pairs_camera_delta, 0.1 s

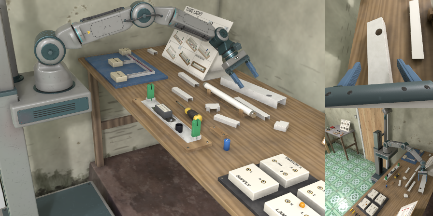R 369 -120 1630, 57 82 0, -76 54 -36, 82. Base. Camera 1528, 1 -90 -44

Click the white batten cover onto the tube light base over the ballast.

position x=+6 y=+17 z=+15 rotation rx=-0.5 ry=-0.2 rz=-0.7 | base forward=+0 left=+0 turn_left=+0.0
